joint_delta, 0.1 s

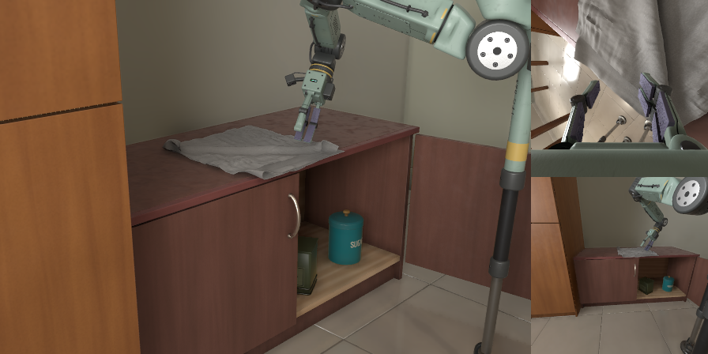R joints 20 112 120 95 79 95 -88, 570 -342 587, 31 50 -81, -21 -80 -57, 64. Torso joints 418. Camera 663 1202 983, 0 -95 -32, -100 0 0

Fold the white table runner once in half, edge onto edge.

R418492460503509477490500
